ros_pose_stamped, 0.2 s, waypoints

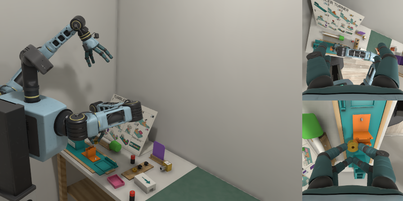R 429 -46 890, 5 15 -99, -94 33 0, 19, tips 19 -17 130, 19 18 131, -19 5 126, -19 -6 126. L 455 -68 1368, 35 -35 -87, -7 -93 35, 112, tips 19 66 131, 19 -66 131, -19 -66 131, -19 66 131. Base. Camera -724 -929 1697, 85 39 -35, 44 -90 7
right_pose: {position: {x: 0.4288, y: -0.0462, z: 0.8901}, orientation: {x: -0.576, y: 0.813, z: 0.046, w: 0.064}}
right_gripper: {position: 0.0194}
right_thumb: {thumb_x: 0.0187, thumb_y: -0.0172, thumb_z: 0.1296}
right_index: {index_x: 0.0186, index_y: 0.0184, index_z: 0.1306}
right_middle: {middle_x: -0.0186, middle_y: 0.0050, middle_z: 0.1257}
right_ring: {ring_x: -0.0186, ring_y: -0.0058, ring_z: 0.1261}
left_pose: {position: {x: 0.4548, y: -0.0678, z: 1.3677}, orientation: {x: 0.966, y: 0.000, z: 0.182, w: 0.184}}
left_gripper: {position: 0.1117}
left_thumb: {thumb_x: 0.0186, thumb_y: 0.0661, thumb_z: 0.1310}
left_index: {index_x: 0.0186, index_y: -0.0661, index_z: 0.1310}
left_middle: {middle_x: -0.0186, middle_y: -0.0661, middle_z: 0.1310}
left_ring: {ring_x: -0.0186, ring_y: 0.0661, ring_z: 0.1310}
base: {forward: 0.0000, left: 0.0000, turn_left: 0.000}

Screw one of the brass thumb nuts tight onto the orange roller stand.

right_pose: {position: {x: 0.4191, y: -0.0022, z: 0.8836}, orientation: {x: -0.678, y: 0.731, z: 0.055, w: 0.057}}
right_gripper: {position: 0.0047}
right_thumb: {thumb_x: 0.0186, thumb_y: 0.0009, thumb_z: 0.1213}
right_index: {index_x: 0.0186, index_y: -0.0124, index_z: 0.1136}
right_middle: {middle_x: -0.0186, middle_y: -0.0083, middle_z: 0.1178}
right_ring: {ring_x: -0.0186, ring_y: 0.0081, ring_z: 0.1180}
left_pose: {position: {x: 0.4547, y: -0.0677, z: 1.3675}, orientation: {x: 0.966, y: 0.000, z: 0.182, w: 0.184}}
